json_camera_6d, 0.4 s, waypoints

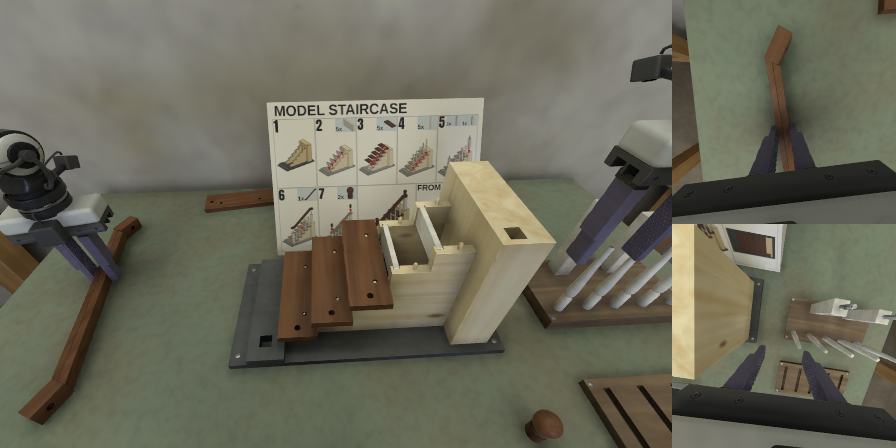R 352 34 388, 0 74 67, 100 -5 6, 68. L -443 95 575, 0 74 68, 97 -17 19, 21. Base. Head -5 42. Camera 1194, 0 -74 -67
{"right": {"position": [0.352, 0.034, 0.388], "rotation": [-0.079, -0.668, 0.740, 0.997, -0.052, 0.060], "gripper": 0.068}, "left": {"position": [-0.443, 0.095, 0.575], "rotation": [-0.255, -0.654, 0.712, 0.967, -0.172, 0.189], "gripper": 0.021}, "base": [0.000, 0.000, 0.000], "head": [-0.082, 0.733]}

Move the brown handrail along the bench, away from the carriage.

{"right": {"position": [0.352, 0.033, 0.388], "rotation": [-0.079, -0.668, 0.740, 0.997, -0.052, 0.060], "gripper": 0.068}, "left": {"position": [-0.443, 0.101, 0.580], "rotation": [-0.254, -0.654, 0.713, 0.967, -0.169, 0.190], "gripper": 0.000}, "base": [0.000, 0.000, 0.000], "head": [-0.078, 0.733]}
